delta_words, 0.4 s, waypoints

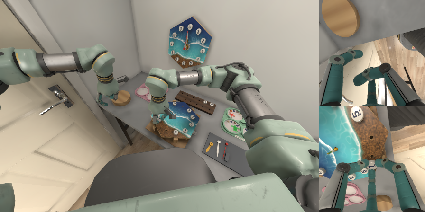R -3 464 311, 0 100 0, -99 0 -16, 17, tips 0 -16 146, 14 8 146, -15 8 146. L -247 409 383, -18 98 7, 91 19 -36, 46, tips 0 -29 102, 28 -16 147, -28 -16 147. Base. Camera 559, 0 76 65, 100 0 0

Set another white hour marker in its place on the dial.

R left 1 down 7 near 1 cw 1 close 15t500510495i487493493m512493493 L right 1t500500500i500500500m500499500 B500500500
